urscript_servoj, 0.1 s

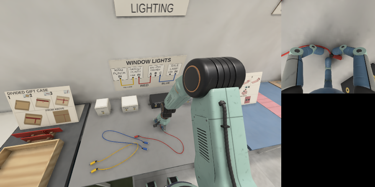R joints 4 30 122 2 15 -5, 408 -27 2, 9 -1 -100, 100 1 9, 25, tips 0 -21 133, 18 10 133, -17 10 133. Torso joints 270. Base. Head -9 43. Camera 55 197 704, 72 -12 -68, -16 -99 0
servoj([0.0611, 0.5231, 2.1312, 0.0267, 0.2568, -0.0920])
rq_move(211)
set_thumb([0.000, -0.021, 0.133])
set_index([0.018, 0.010, 0.133])
set_middle([-0.017, 0.010, 0.133])
set_torso([0.270])
set_base([0.000, 0.000, 0.0000])
set_head([-0.1626, 0.7494])

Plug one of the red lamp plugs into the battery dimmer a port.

servoj([0.0615, 0.4890, 2.1344, 0.0243, 0.2873, -0.0899])
rq_move(213)
set_thumb([0.000, -0.019, 0.133])
set_head([-0.1642, 0.7484])
